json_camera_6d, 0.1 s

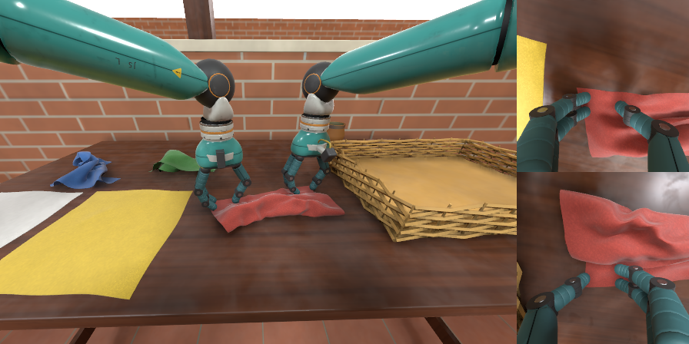R 117 37 442, -2 88 48, -97 11 -23, 34, tips 0 -27 145, 12 24 146, -12 25 147. L -78 63 395, -1 88 48, 97 -11 23, 34, tips 0 26 145, 12 -25 146, -12 -25 146. Base. Head 0 29. Camera 261, 0 -88 -48
{"right": {"position": [0.117, 0.037, 0.442], "rotation": [0.253, 0.466, -0.848, -0.967, 0.107, -0.229], "gripper": 0.034, "thumb": [0.000, -0.027, 0.145], "index": [0.012, 0.024, 0.146], "middle": [-0.012, 0.025, 0.147]}, "left": {"position": [-0.078, 0.063, 0.395], "rotation": [-0.258, -0.466, 0.846, 0.966, -0.112, 0.233], "gripper": 0.034, "thumb": [0.000, 0.026, 0.145], "index": [0.012, -0.025, 0.146], "middle": [-0.012, -0.025, 0.146]}, "base": [0.000, 0.000, 0.000], "head": [0.001, 0.500]}

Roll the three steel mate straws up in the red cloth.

{"right": {"position": [0.117, 0.040, 0.445], "rotation": [0.256, 0.466, -0.847, -0.967, 0.109, -0.232], "gripper": 0.029, "thumb": [0.000, -0.022, 0.145], "index": [0.012, 0.021, 0.146], "middle": [-0.012, 0.022, 0.146]}, "left": {"position": [-0.079, 0.066, 0.396], "rotation": [-0.258, -0.464, 0.848, 0.966, -0.106, 0.236], "gripper": 0.030, "thumb": [0.000, 0.022, 0.145], "index": [0.012, -0.022, 0.146], "middle": [-0.012, -0.022, 0.146]}, "base": [0.000, 0.000, 0.000], "head": [0.001, 0.500]}
